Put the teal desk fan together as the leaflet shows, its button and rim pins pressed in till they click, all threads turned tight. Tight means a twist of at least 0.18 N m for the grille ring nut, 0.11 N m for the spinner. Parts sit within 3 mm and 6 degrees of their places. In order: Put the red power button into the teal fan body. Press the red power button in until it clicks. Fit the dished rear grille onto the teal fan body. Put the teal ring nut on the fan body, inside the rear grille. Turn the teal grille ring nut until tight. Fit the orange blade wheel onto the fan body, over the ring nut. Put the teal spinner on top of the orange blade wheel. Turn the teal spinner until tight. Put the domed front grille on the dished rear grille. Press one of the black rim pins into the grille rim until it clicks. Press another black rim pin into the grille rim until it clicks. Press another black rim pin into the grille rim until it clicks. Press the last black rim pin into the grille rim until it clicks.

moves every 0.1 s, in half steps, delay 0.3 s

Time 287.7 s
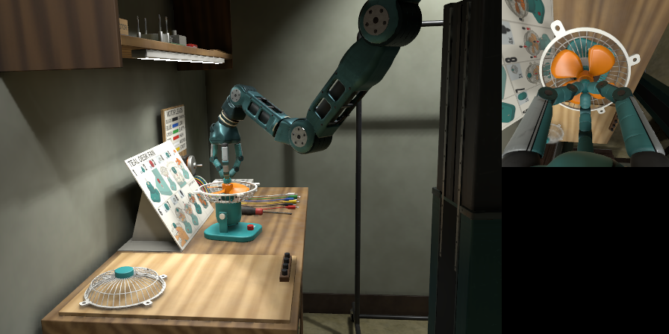C511 R481573618501600500590499457009t500487653i511506652m489506653e539539565

R499500501501384501500
R499500501500384500500
R499500501499388501500
R499508499497430500500
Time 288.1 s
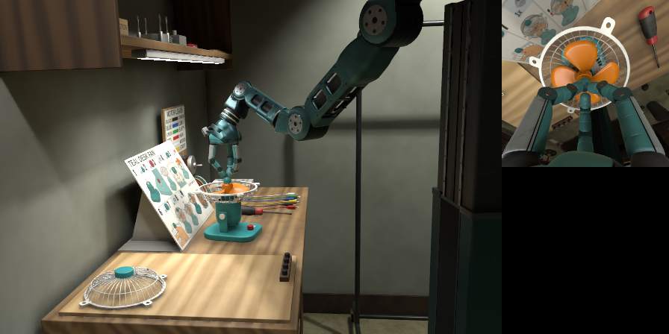C511 R481573618501600500592499539009t500487653i511506652m489506652e537531574

R500518497499482499500
R500516500501538499500
R501512501500584500500
R501512501500608500500
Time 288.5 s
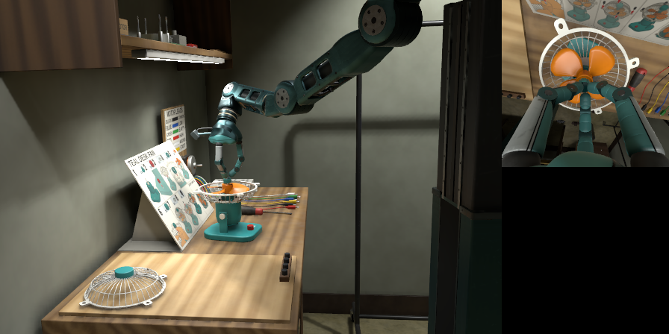C511 R481574618500600500542500591009t500487653i511506652m489506652e530515583

R500512500500616500500t500500499m500500501
R500512500500618500500
R500512500500620500500
R499512499500620500500m501500501
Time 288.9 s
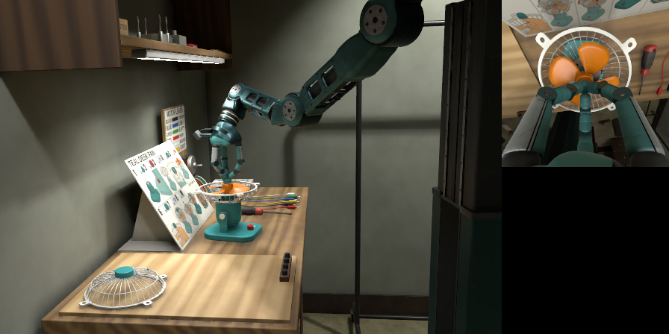C511 R481574618500600500573500568009t500487653i511506652m489507652e535526577

R497510500501616501500
R497502503501580501500t500501501
R497492503503528500500i500500501
R497492503503468500500
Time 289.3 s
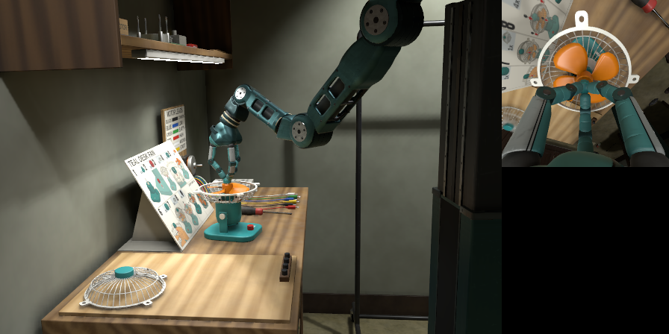C511 R481574617501600499597499477009t500487652i511506652m489507652e539537567

R499494501500418500500
R503496500500394500500i500500499m500500499
R503498500500386503500
R499500501499382501500
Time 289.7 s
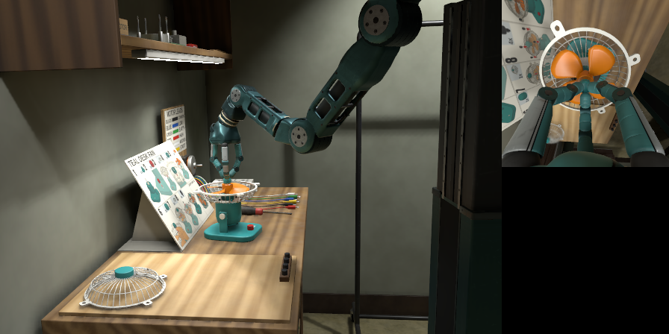C511 R481573618500600500589500455009t500488653i511507653m489506653e539539565

R497500503500384500500
R497500503500384500500
R499500501499388501500
R500506497499424501500
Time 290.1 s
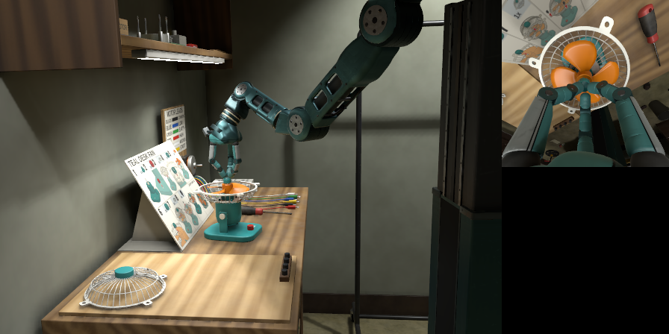C511 R481573618501600500593499537009t500488653i511506652m489506652e537531574

R500516497500474500500
R500516500500532500500
R501512501500582500500t500499500
R501512501500608500500
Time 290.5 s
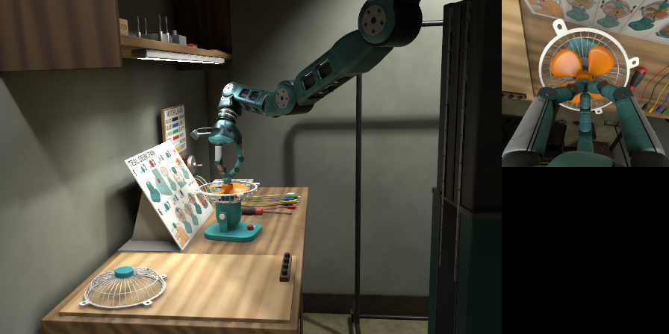C511 R481574618500600500542500591009t500488653i511506652m489506652e530515582

R500512500500616500500
R500512500500620500500
R499512501500620500500i500500501
R499512501500620500500
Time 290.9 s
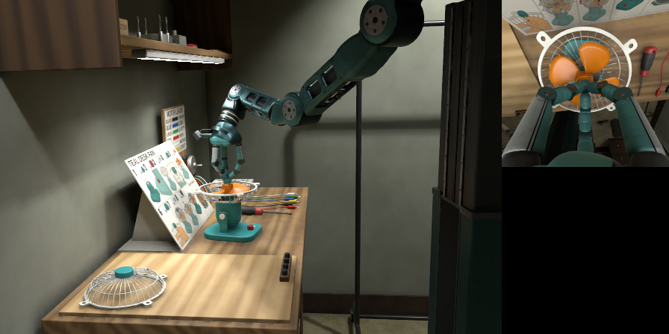C511 R481574618500600500579500562009t500487652i511506652m489506652e535526578

R499510501500618500500
R499502501501584501500m501500501
R497494503
R499490501503474500500
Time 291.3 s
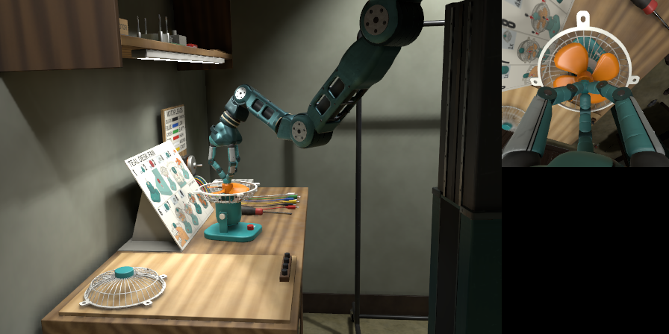C511 R481574617500600499598499478009t500487652i511506652m489507652e539537567

R500492500500420500500
R500498500500394500500
R501498501501386501500m500500499
R499498501500384500500
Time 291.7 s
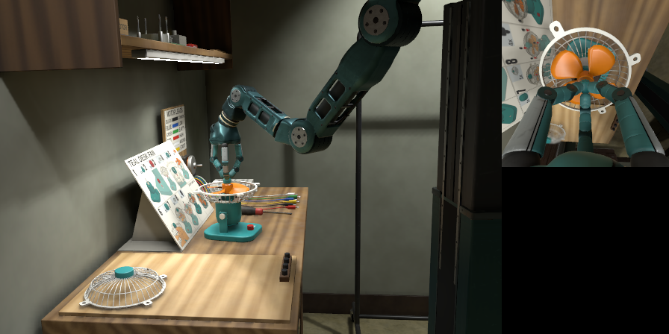C511 R481574618500600500585500448010t500487653i511507653m488507653e539539565

R497500503500384500500
R499500501499384501500
R499500501499384501500
R500506500499420501500
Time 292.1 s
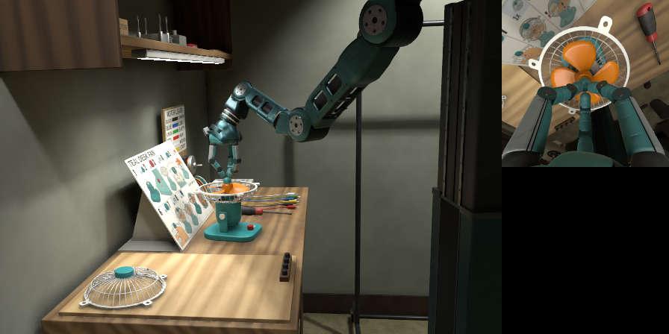C511 R481573618501600500594499535009t500487653i511507653m489506652e537531574

R501516499
R501516499500528500500
R500512500501578499500
R500512500501606499500
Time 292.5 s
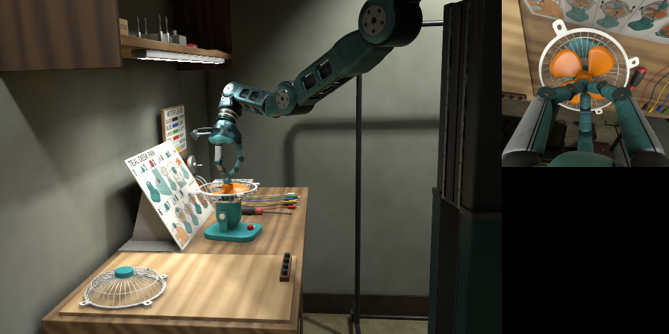C511 R481574618500600500542500591009t500487653i511507653m489506652e530515582

R500512500500616500500i500500499
R500512500499618501500
R500512500500620500500
R499512499500620500500m501500501
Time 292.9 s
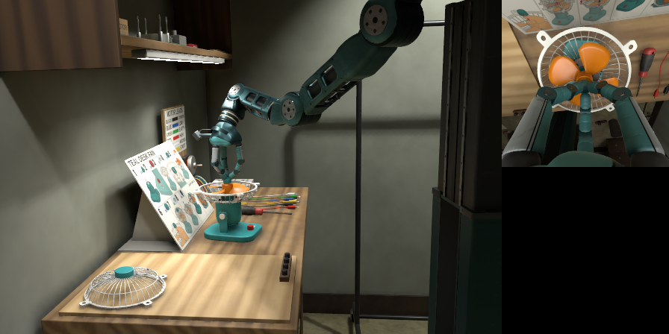C511 R481574618500600501578499563009t500487652i511506653m489507652e535526578

R497510500501618501500
R499510501501590501500i500500501
R497510503501542501500
hold
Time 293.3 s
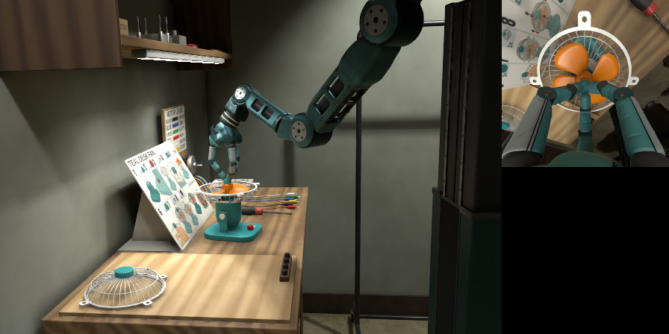C511 R481575617501600500598499481009t500487652i511506652m489507652e539537567

hold
R497500503
R497492503501492499500
R499492501500452500500m502499499
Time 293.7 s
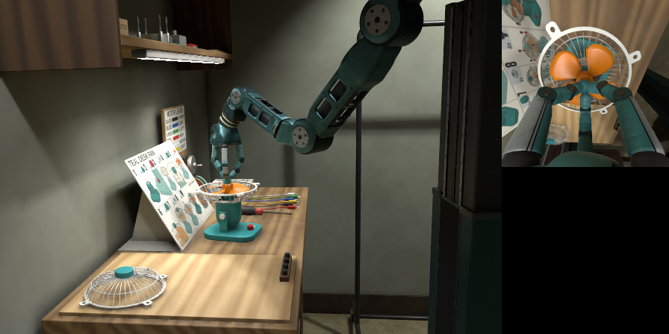C511 R481574617500600500583500444009t500487652i511506653m488507653e539539564

R500494500500410500500
R503496500500390500500m500500499
R501498501500384503500
R499500501499384501500
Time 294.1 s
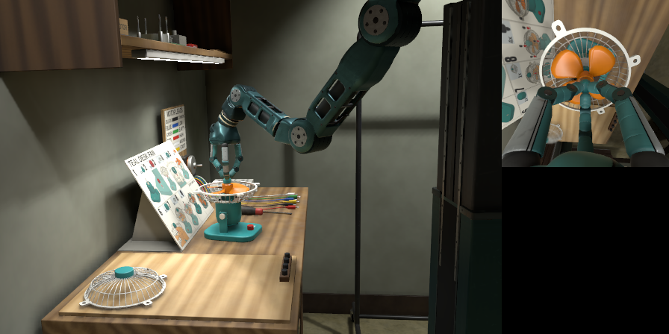C511 R481574618501600500587499451010t500487653i511507653m488507653e539539565

R497500503500384500500
R497500503500386500500
R499500501499392501500
R500508497499434501500
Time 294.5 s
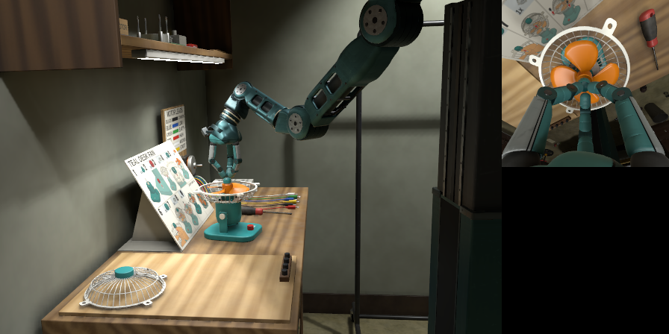C511 R481573618501600500591499541009t500487653i511507653m489506652e537530574

R500518497499486501500
R501516499500544500500
R501512501501588499500
R500512500500608500500
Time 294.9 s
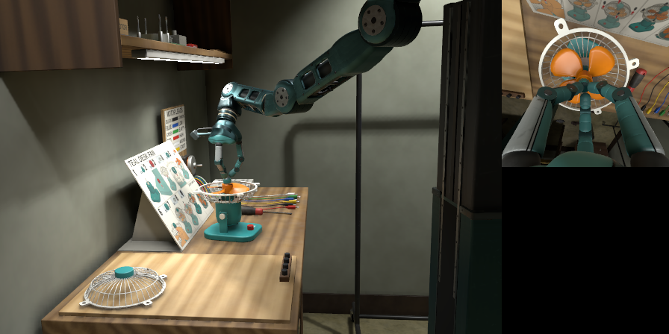C511 R481573618500600500543500590009t500487653i511506653m489506652e530515583

R500512500500618500500
R500512500500620500500i500500499
R500512500500620500500
R499510499500618500500m501499501
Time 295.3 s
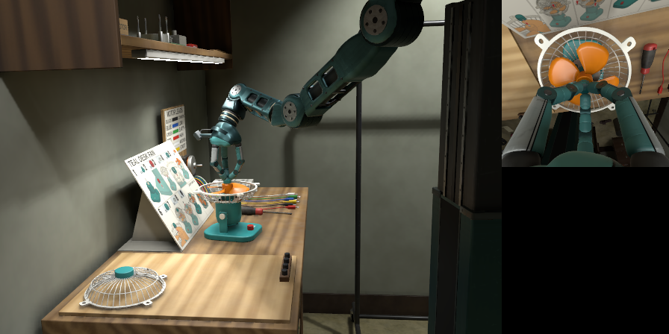C511 R481575618500600500581500558010t500487652i511506653m488507652e535527577

R497510500501612501500
R499500501501574501500
R499492501501522501500
R497492503500462500500i500500501m501499500
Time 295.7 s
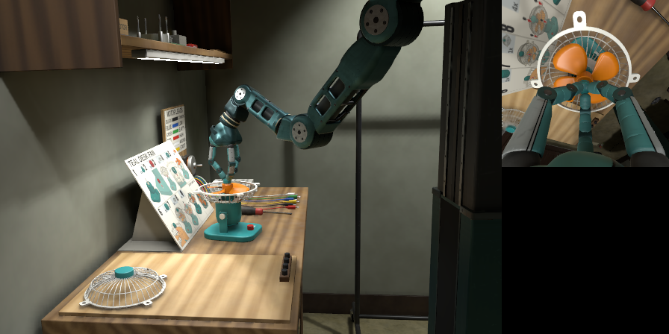C511 R481575617501600499597499474010t500487652i511506652m488507652e539538567

R499494501500414500500
R501496501500392500500m500500499
R501498501501384501500
R500498500501384501500
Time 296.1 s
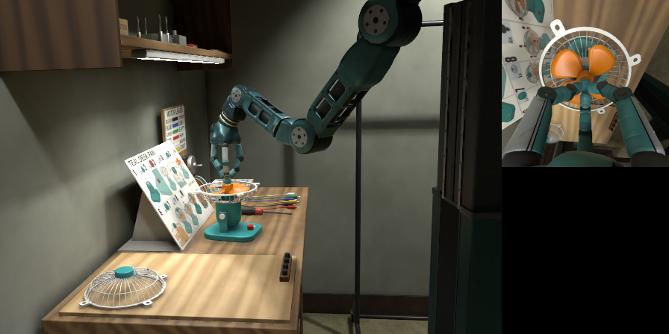C511 R481574618500600499590499457009t500487653i511506652m489506653e539539565

R499500501500384500500
R497500503500384500500
R499500501499390501500
R499508499499430501500
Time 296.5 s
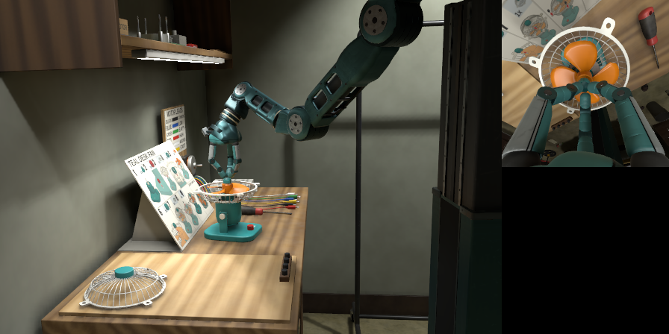C511 R481573618501600501592499539009t500487653i511506653m489506652e537531574

R500518497499480501500
R501516499500538500500
R500514500501584499500
R499514499499608499500m499501502
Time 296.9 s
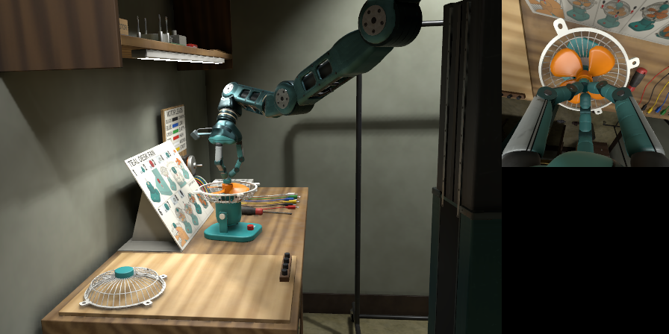C511 R481574618500600500542500591009t500487653i511506653m489506652e530515582

R499514499500616500500m498501502
R497514500500620500500
R497514500501620501500t500501499m498501502
R497514500501620501500t500502499
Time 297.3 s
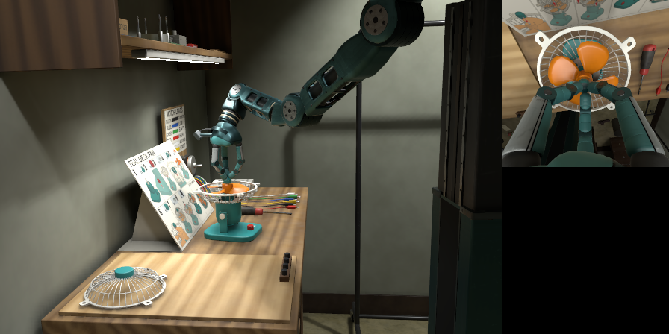C511 R481574618500600500580499560009t500486653i511506653m490506651e535526577

R496514501501616501500
R496502501501580501500t500501500
R497492500501528501500m500500501
R499492501501468501500
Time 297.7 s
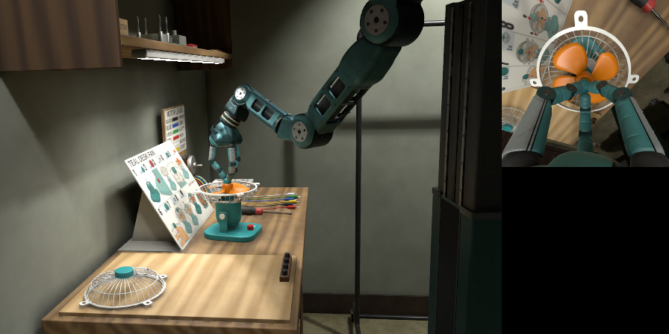C511 R481575617501600499597499476010t500487652i511506653m489507653e539538567

R500494503501418501500m501500500
R501496501500392500500t500499501m501499499
R501498501500386500500
R499498501500384500500
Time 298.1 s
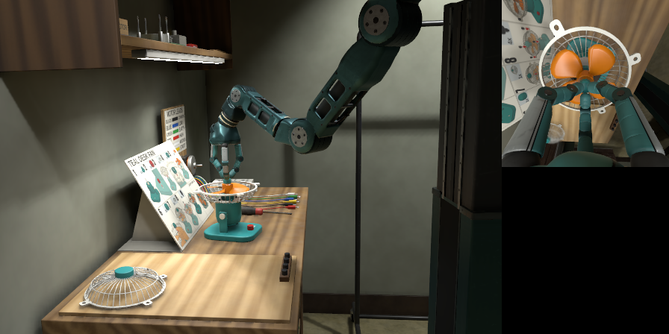C511 R481574618500600500589499455009t500488652i511506653m488507654e539539565

R499500501499384501500
R499500501499384501500
R499500501499388501500
R499506499499424501500
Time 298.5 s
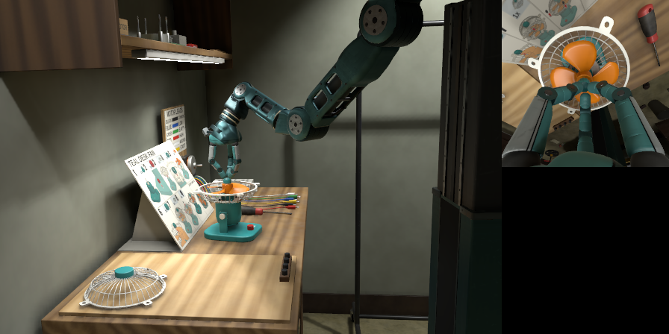C511 R481573618501600500593499537009t500487653i511506653m489506653e537531574

R500516497500474500500
R501518499501532499500
R500512500500582500500
R500512500500608500500
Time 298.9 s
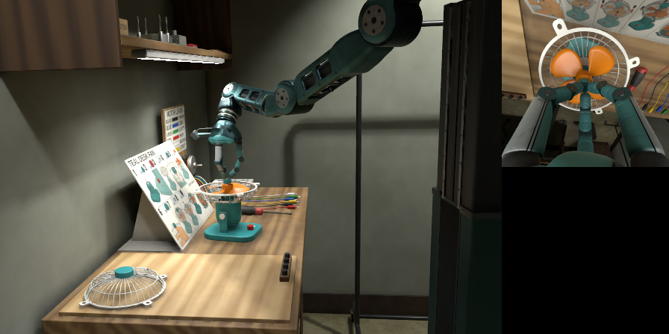C511 R481574618500600500542500591009t500487653i511506653m489506653e530515583

R500512500500616500500
R500512500500618500500t500500499
R500512500500618500500
R500512500500620500500
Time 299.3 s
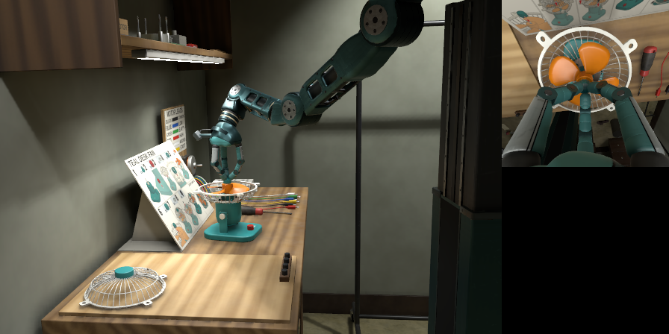C511 R481575618500600500579500561009t500487653i511506653m489506652e535526577

R497512500501618501500i500500499
R496510501501584501500
R497510503501538501500t500501501
R497510503
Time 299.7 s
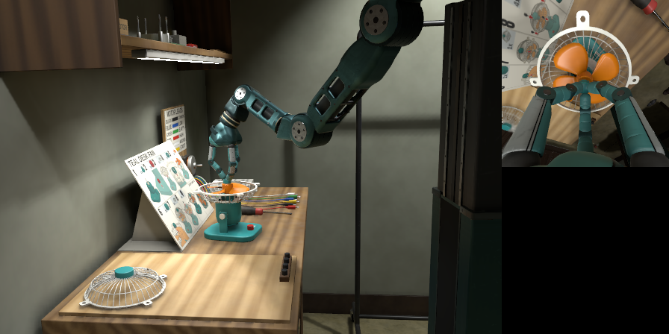C511 R481575618501600499598499478009t500487652i511506653m489507652e539537567

Rm501499500
Ri500500501
Rm502499500
R499502501
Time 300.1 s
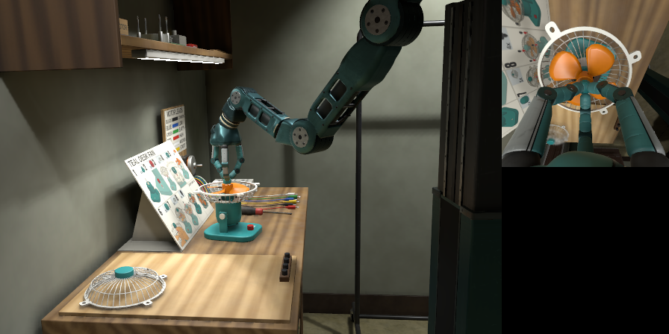C511 R481575617500600499583500444009t500488652i511506652m488507653e539539564

R499492501500498500500t500499500
R499490501500464500500t500499500m502499499
R500494500500420500500m502499499
R503498500500394500500m500500499
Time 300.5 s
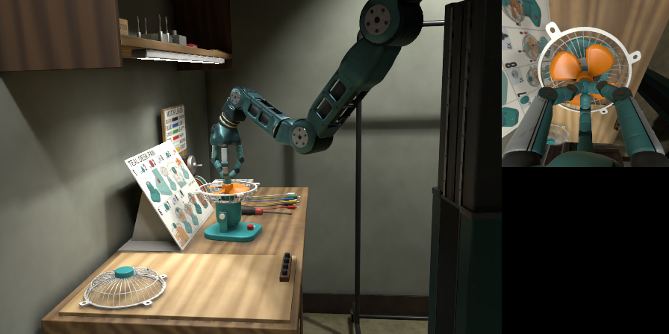C511 R481574618500600500583500444009t500488653i511506653m488507653e539539564

R501498501501386501500m499500500
R499498501500384503500
R497500503499384501500
R497500503500386500500
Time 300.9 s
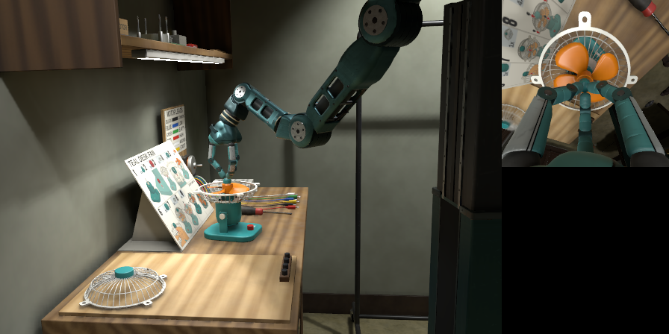C511 R481573618501600500600499492008t500487653i511506653m490506652e539536569

R499500501500388500500
R500504497499418501500
R500514497
R500518500500522500500
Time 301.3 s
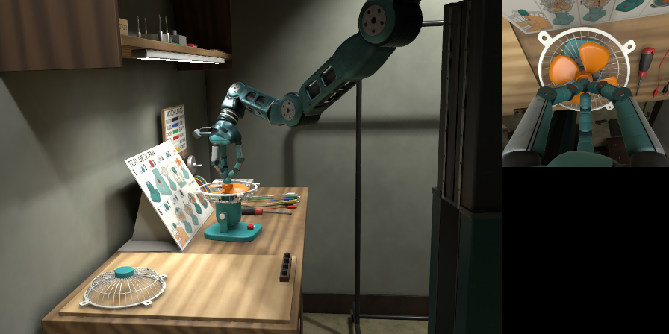C511 R481573618500600500570499571009t500487653i511506653m489506652e534524579

R501512501501572499500
R501512501501602499500
R500512500500616500500t500501500
R500512500500620500500
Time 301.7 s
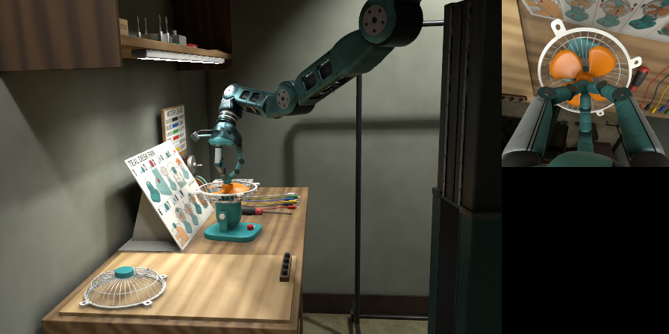C511 R481575618500600500554500584009t500487653i511506653m489507652e531516582

R500510500500620500500
R500510500500620500500
R499510501501618501500
R499504501501592501500m501499501
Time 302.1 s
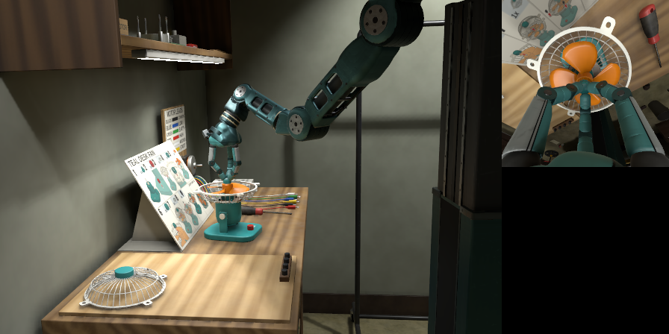C511 R481575618501600500599499515009t500487653i511506653m488507652e538532573

R499494501501544501500
R499490501501486501500
R499492501500432500500
R500496500500398500500m500500499
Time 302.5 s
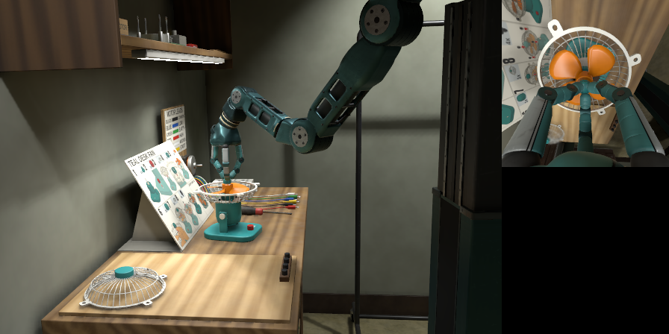C511 R481575617500600499586499449010t500487653i511506653m488507653e539539564

R501498501501386501500
R501500501501384501500
R499500501500384500500
R497500503499384501500
